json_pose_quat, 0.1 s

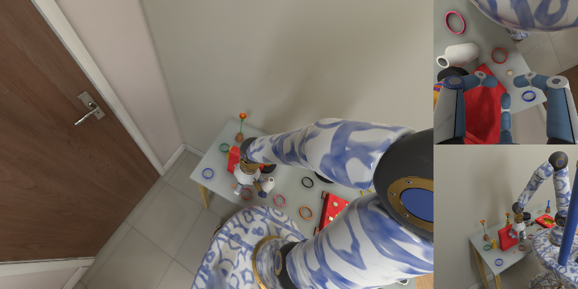R 256 197 142, 2 -4 -100, -42 91 -4, 30, tips 0 -24 132, 20 11 132, -20 11 132. Base. Camera 2 185 767, 49 27 -83, 48 -88 0
{"arm": {"position": [0.256, 0.197, 0.142], "rotation": [0.004, -0.214, 0.977, -0.020], "gripper": 0.030, "thumb": [0.000, -0.024, 0.132], "index": [0.020, 0.011, 0.132], "middle": [-0.020, 0.011, 0.132]}, "base": [0.000, 0.000, 0.000]}

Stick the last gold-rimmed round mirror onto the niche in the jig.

{"arm": {"position": [0.255, 0.225, 0.094], "rotation": [0.016, -0.235, 0.972, -0.012], "thumb": [0.000, -0.023, 0.132], "index": [0.020, 0.012, 0.132]}}
